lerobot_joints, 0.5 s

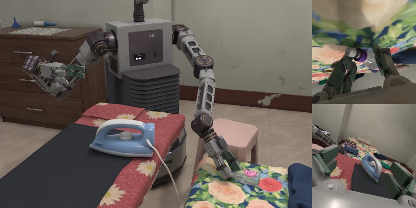R joints -26 33 62 125 -61 69 -54, 410 -475 419, 79 61 -7, 62 -78 12, 112. L joints 71 -3 -101 35 -145 49 -98, 839 27 38, 72 17 -67, -22 98 0, 49. Torso joints 9. Camera 1624 -718 781, -82 42 -39, 46 89 -2
{"right_j1.pos": -26.4, "right_j2.pos": 33.3, "right_j3.pos": 61.8, "right_j4.pos": 125.3, "right_j5.pos": -61.0, "right_j6.pos": 68.8, "right_j7.pos": -53.8, "right_grip.pos": 100, "left_j1.pos": 70.7, "left_j2.pos": -2.8, "left_j3.pos": -100.8, "left_j4.pos": 35.4, "left_j5.pos": -145.5, "left_j6.pos": 49.1, "left_j7.pos": -98.1, "left_grip.pos": 44, "t1.pos": 8.6}

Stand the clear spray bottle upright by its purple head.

{"right_j1.pos": -26.4, "right_j2.pos": 33.4, "right_j3.pos": 61.6, "right_j4.pos": 125.2, "right_j5.pos": -61.1, "right_j6.pos": 68.7, "right_j7.pos": -53.8, "right_grip.pos": 100, "left_j1.pos": 70.5, "left_j2.pos": -3.3, "left_j3.pos": -100.9, "left_j4.pos": 34.4, "left_j5.pos": -145.3, "left_j6.pos": 48.6, "left_j7.pos": -98.4, "left_grip.pos": 19, "t1.pos": 8.4}
